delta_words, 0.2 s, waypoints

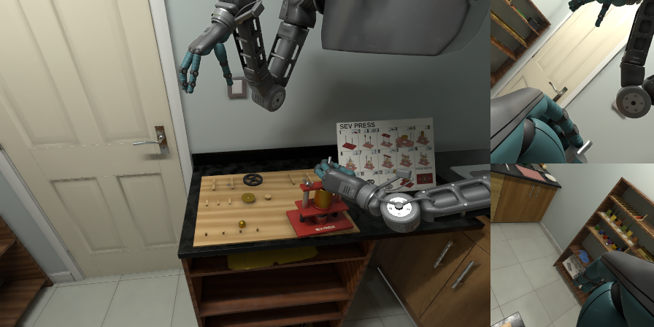R -92 124 604, 0 100 0, -81 0 -58, 96, tips 15 -12 123, 21 106 124, 4 106 125, -13 107 122. L 247 358 577, 5 13 99, 99 13 -7, 19, tips 15 -29 124, 24 -61 125, 6 -65 126, -10 -43 56. Base. Camera 1465, -1 51 86, 100 2 0

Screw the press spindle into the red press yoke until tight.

R right 0 L down 3 close 15t500489497i500500500m500511496r500500501 B500500500
